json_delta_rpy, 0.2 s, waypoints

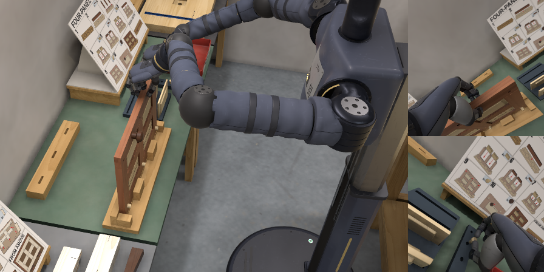R 629 -453 868, 6 0 -100, 100 -8 6, 2, tips 18 34 106, 18 56 108, 7 45 64, -10 43 57, -22 42 52. L 585 -69 1103, 0 0 -100, -100 8 0, 14, tips 15 -33 124, 23 -63 125, 6 -63 125, -10 -43 56, -22 -42 51. Camera 353 1106 2125, 3 -71 -71, -99 -9 5

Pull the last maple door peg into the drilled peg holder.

{"right": {"position": {"x": -0.9, "y": 0.2, "z": -2.8}, "rotation": {"roll": -0.2, "pitch": -0.1, "yaw": 0.0}, "grip": 0.00, "thumb": {"thumb_x": 0.0, "thumb_y": 3.0, "thumb_z": -1.0}, "index": {"index_x": 0.0, "index_y": -3.0, "index_z": -1.0}, "middle": {"middle_x": 0.0, "middle_y": 0.0, "middle_z": 1.0}, "ring": {"ring_x": -0.1, "ring_y": 0.3, "ring_z": -0.7}, "little": {"little_x": 1.0, "little_y": 0.0, "little_z": 0.0}}, "left": {"position": {"x": -0.1, "y": 0.0, "z": 0.2}, "grip": 0.00, "thumb": {"thumb_x": 1.4, "thumb_y": -15.0, "thumb_z": -5.0}, "index": {"index_x": -1.2, "index_y": 8.8, "index_z": -2.9}, "middle": {"middle_x": 0.3, "middle_y": 6.4, "middle_z": -2.6}, "ring": {"ring_x": -0.2, "ring_y": -0.3, "ring_z": -0.3}, "little": {"little_x": 0.6, "little_y": 0.8, "little_z": -0.1}}}
